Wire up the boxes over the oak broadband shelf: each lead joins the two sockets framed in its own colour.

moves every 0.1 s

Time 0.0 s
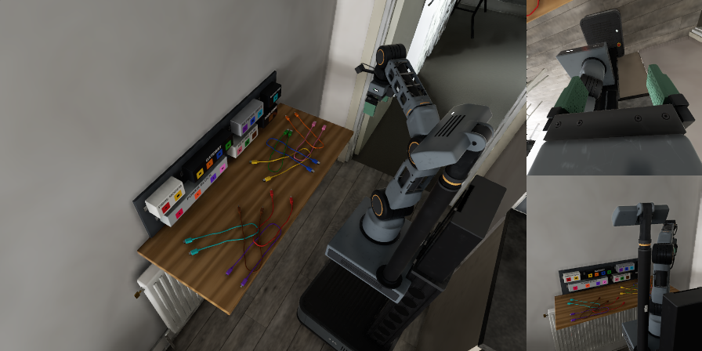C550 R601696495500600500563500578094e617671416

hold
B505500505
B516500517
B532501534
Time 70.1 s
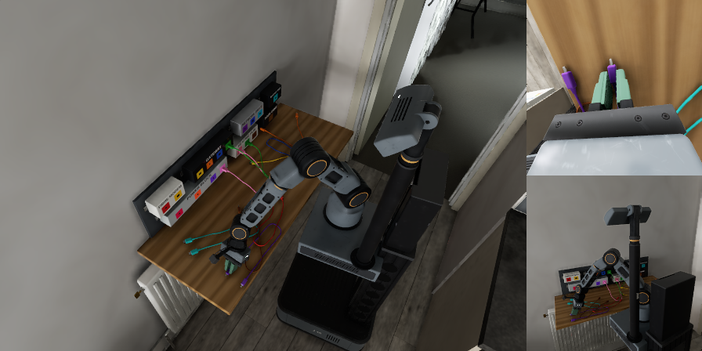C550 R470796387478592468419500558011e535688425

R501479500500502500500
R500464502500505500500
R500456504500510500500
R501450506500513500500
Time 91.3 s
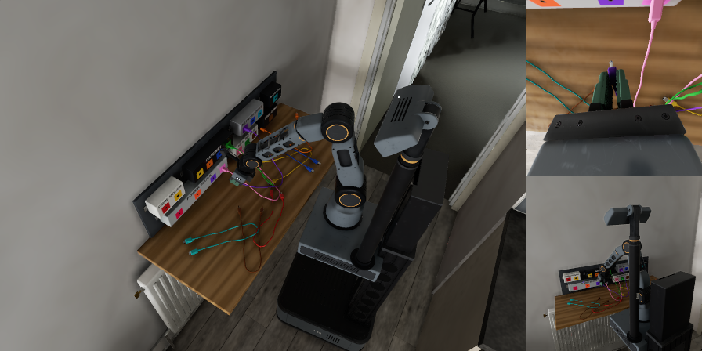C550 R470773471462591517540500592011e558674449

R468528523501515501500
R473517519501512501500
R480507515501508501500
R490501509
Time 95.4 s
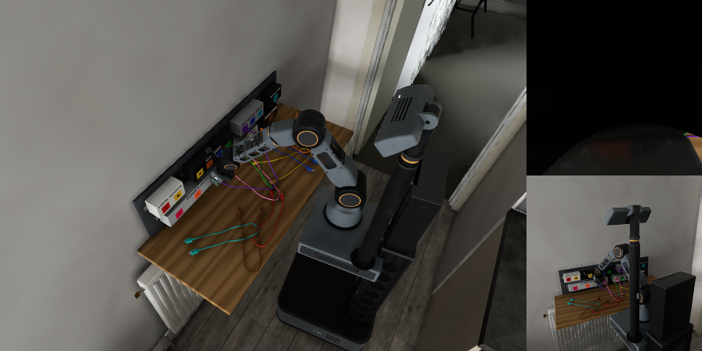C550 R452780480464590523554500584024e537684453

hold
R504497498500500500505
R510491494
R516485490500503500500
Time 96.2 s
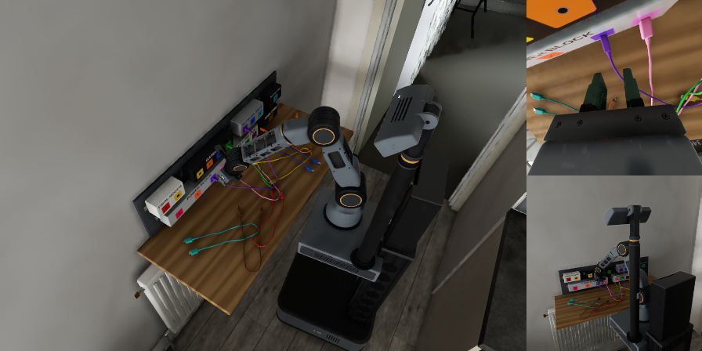C550 R463771473468590528567500574029e549677449

R527490484500519500500
R528496482500519500500
R528500481500519499500
R528504482500520499500
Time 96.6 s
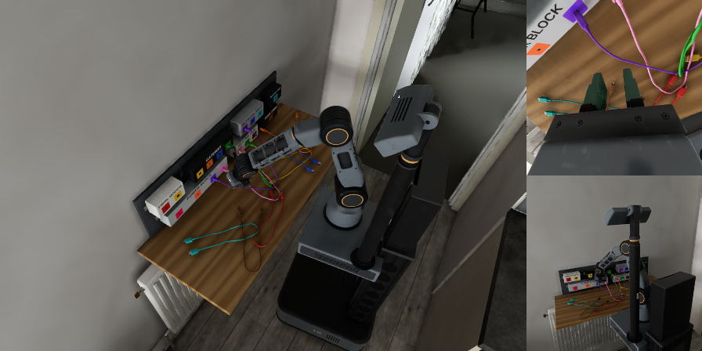C550 R475768466477590536585500553029e556674445

R527506482500520500500
R527510482499519500500
R527512483499519500500
R526516484499519500500
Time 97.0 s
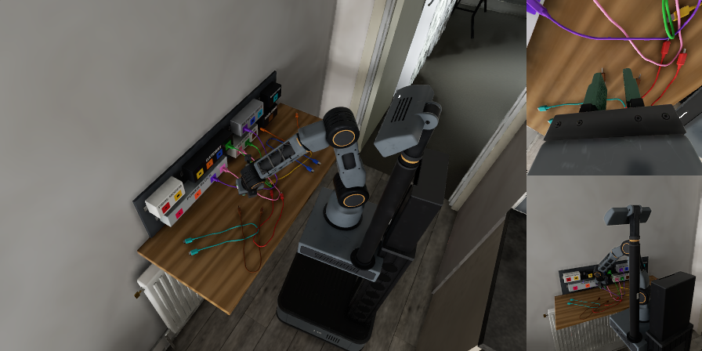C550 R486772458488591540596500528029e559674442

R523520485500519500500
R521522486500518500500
R518521488500517500500
R516517490499514500500
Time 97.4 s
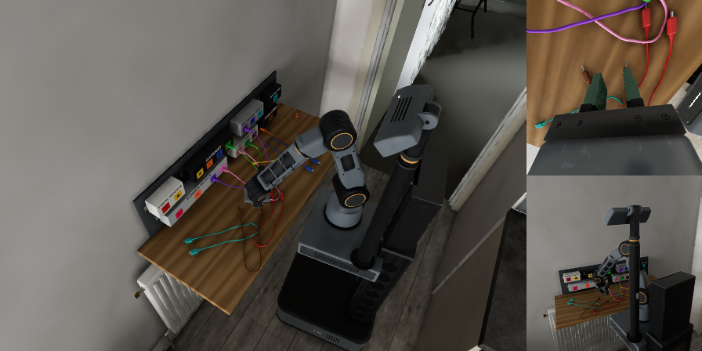C550 R495780452499591543600501502029e556675440

R514512491499510499500
R509507493499506500500
R504503497500502500500
hold
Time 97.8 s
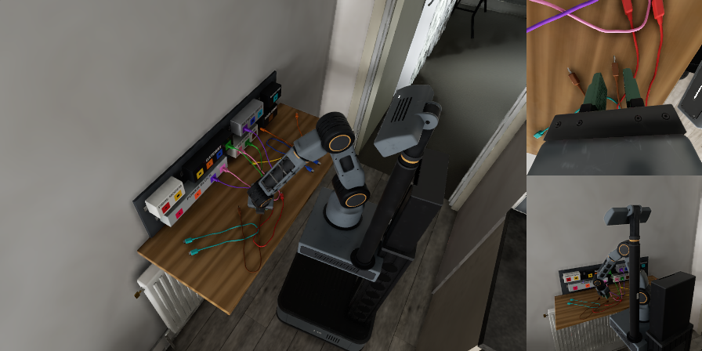C550 R499784450503591542600501492029e554675439

hold
hold
R500500500
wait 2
R500504500498501500494
R499508500495502500500
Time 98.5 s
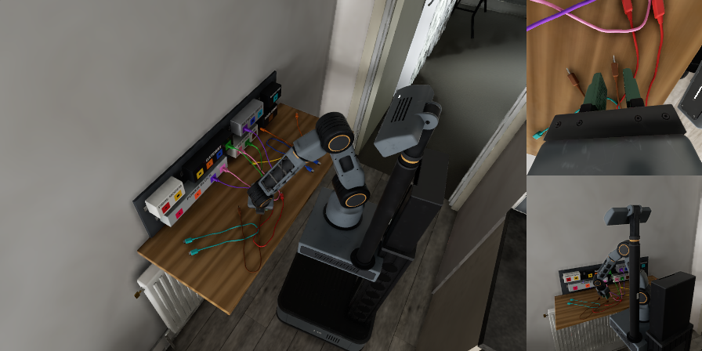C550 R499785450504591540600500491029e554675439

R499513501493503501500
R499516501493503501500
R500518500495503500500
R499518499497502500500
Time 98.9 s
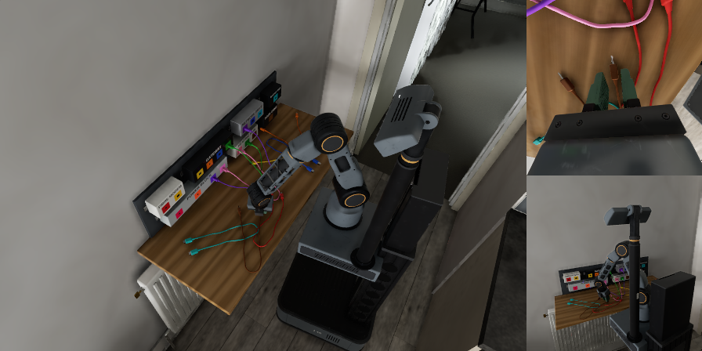C550 R499791450505594532599500487023e550677440

R499515499
R500512500
R501508500
R500505500
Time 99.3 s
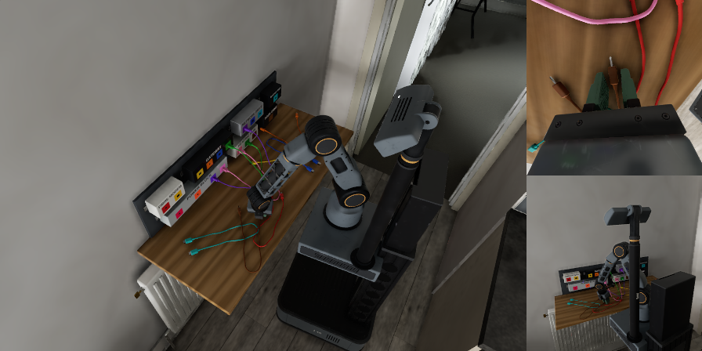C550 R499796450505595532599500486023e546679440

hold
R500501500
hold
R500500500500500500477
hold
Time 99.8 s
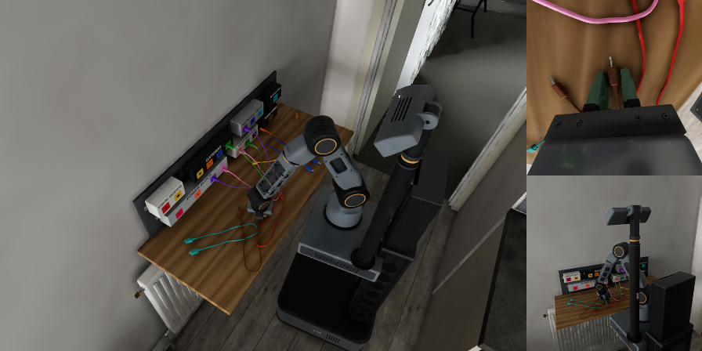C550 R499796450504595532599500486023e545679440

hold
hold
hold
hold
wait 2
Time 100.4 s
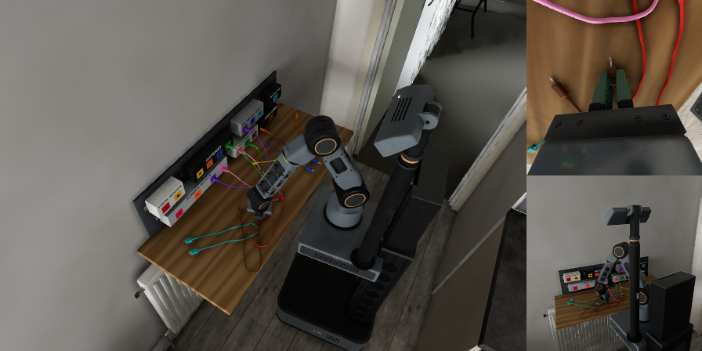C550 R499796450504595532599500486011e545679440

R500489500
R500476500500498500500
R500462499500495500500
R500453498501492500500
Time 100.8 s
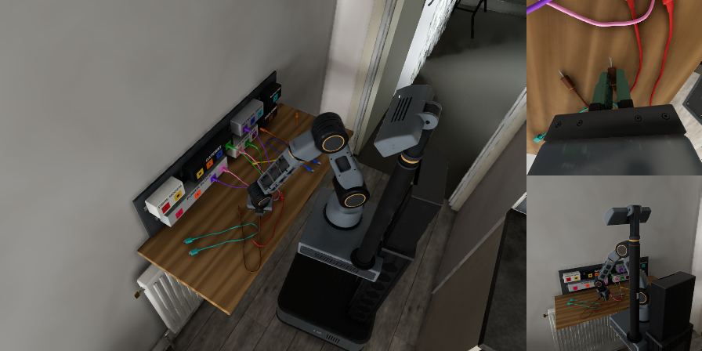C550 R499788449503595532599500490011e552676440

R498446497501490500500
R498444496501489500500
R497443495501488499500
R497442495502488499500
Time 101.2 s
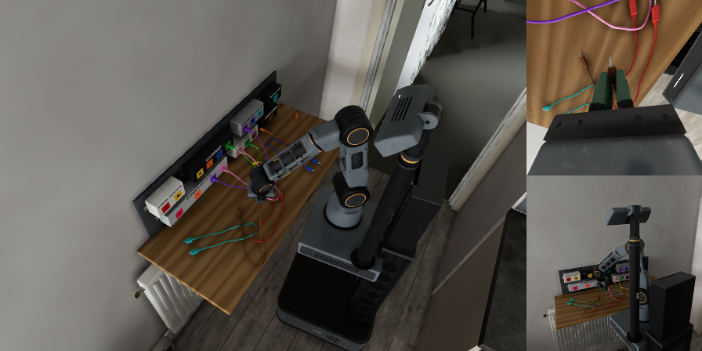C550 R498765448498594533600500505011e569671442

R497442495502488500500
R497443495502488500500
R497444495503488500500
R496446496505489501500
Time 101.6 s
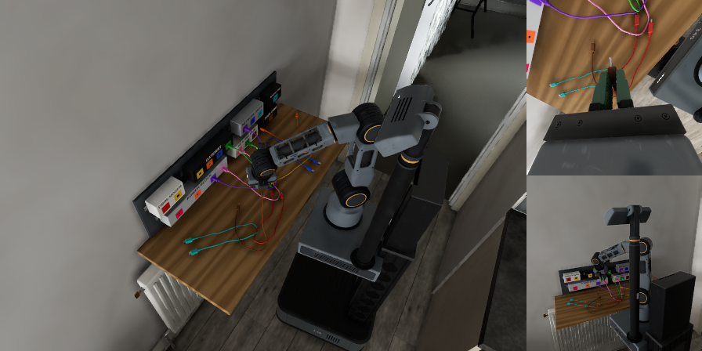C550 R496741446492593535597500523011e581670444

R496449497509488503500
R496452498513488504500
R496454498515488505500
R495454498515488507500
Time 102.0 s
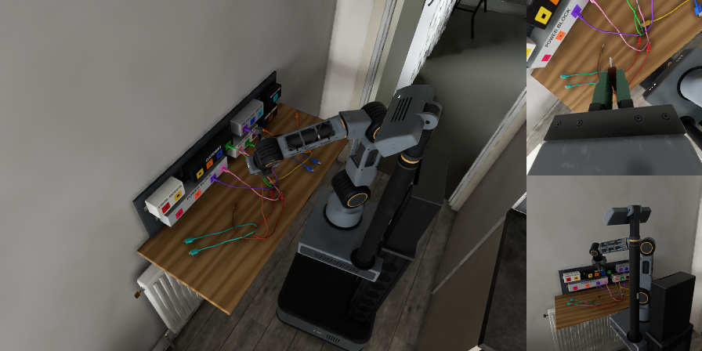C550 R495723445482587545593500537011e586671446

R495453498514487508500
R496453497513487508500
R496454497513488508500
R495454497513488508500
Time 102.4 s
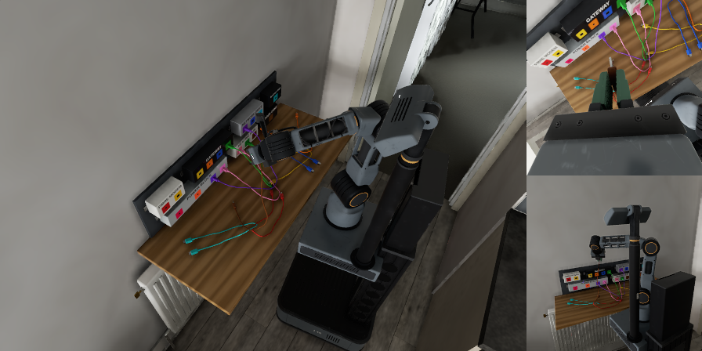C550 R493701443461572557583500556011e590671448

R495453497513488509500
R495452497512487510500
R496452496511487511500
R495451496511488512500
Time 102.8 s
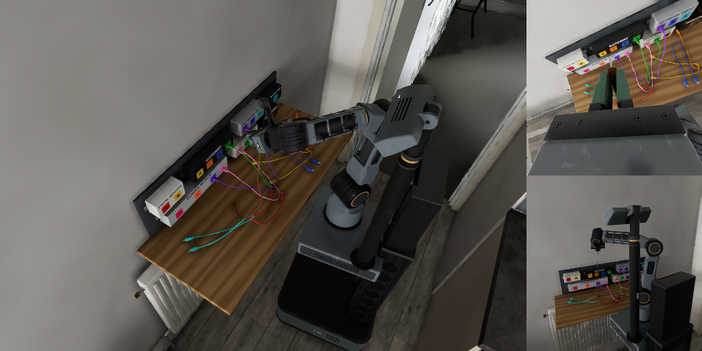C550 R491681441442555559571500570011e593672451

R495451495511488512500
R495450495511488512500
R496448495510489513500
R495447495510490514500
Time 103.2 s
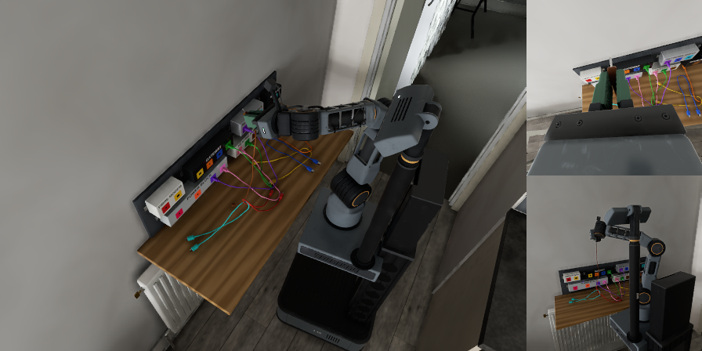C550 R489660439424535555559500581011e595672453

R493447496509491514500
R490449496508492513500
R488457498505494509500
R488468499502496504500
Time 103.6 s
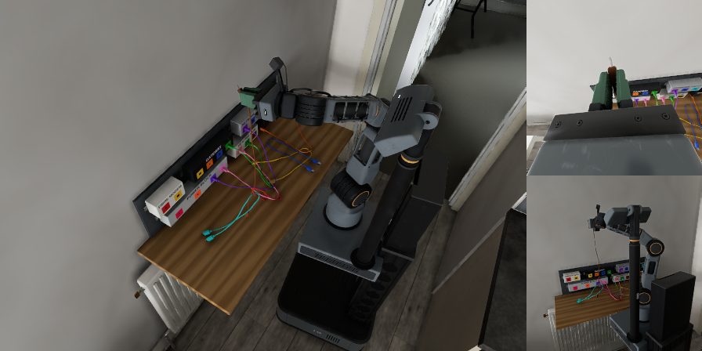C550 R485640437414515549549500587011e593672451

R492483500
hold
hold
hold
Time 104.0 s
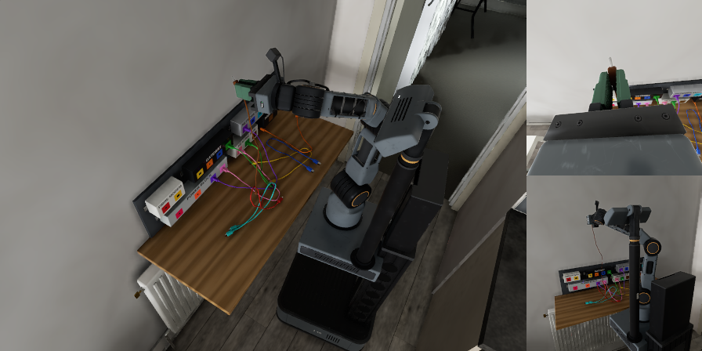C550 R483635437413514547548500588011e591671449

hold
hold
hold
hold
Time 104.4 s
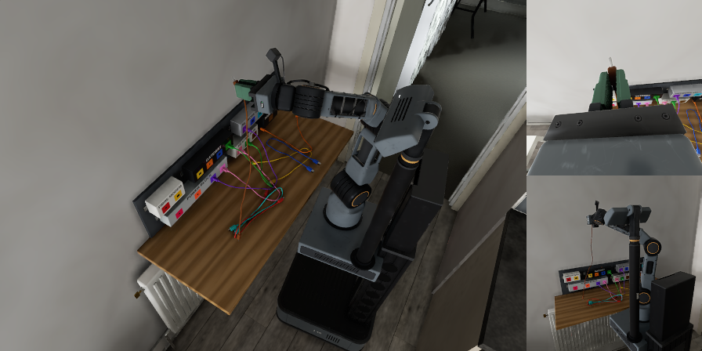C550 R483635437413515547548500588011e591671450

hold
hold
hold
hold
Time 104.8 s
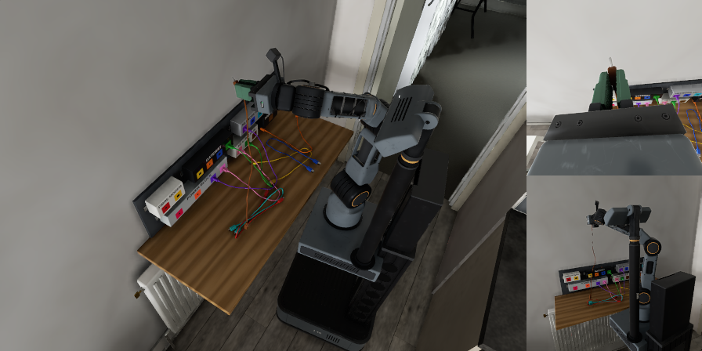C550 R483635437413515547548500588011e591671450

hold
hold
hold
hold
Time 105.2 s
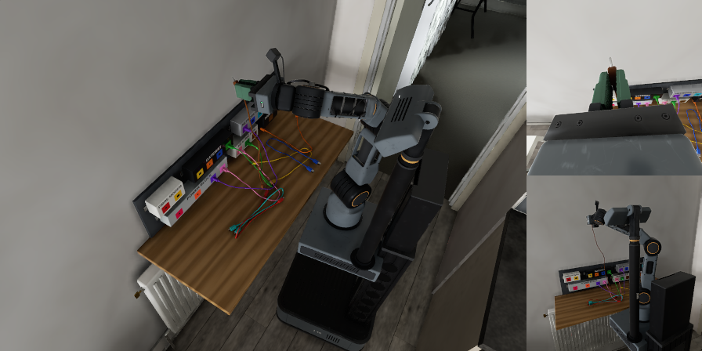C550 R483635437413515547548500588011e591671450

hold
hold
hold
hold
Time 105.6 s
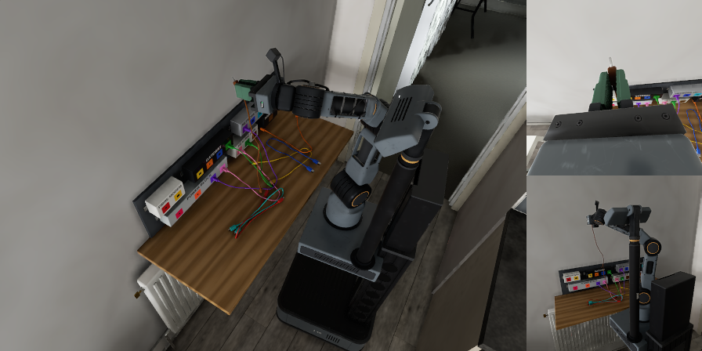C550 R483635437413515547548500588011e591671450

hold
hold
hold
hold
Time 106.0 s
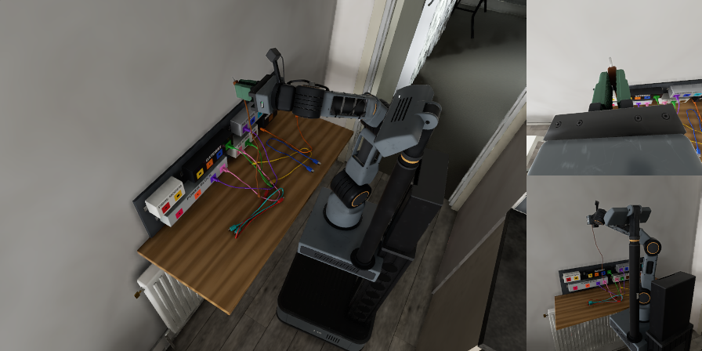C550 R483635437413515547548500588011e591671450

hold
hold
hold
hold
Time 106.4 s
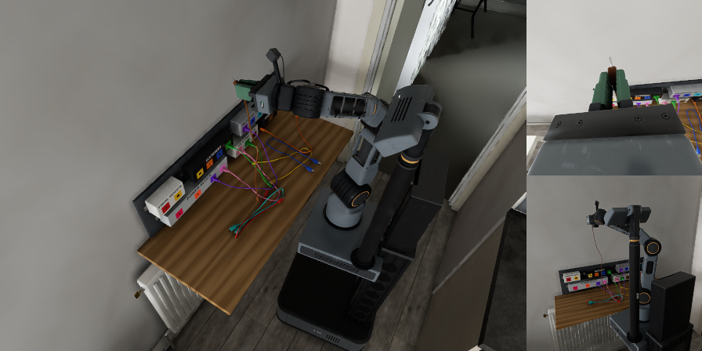C550 R483635437413515547548500588011e591671450

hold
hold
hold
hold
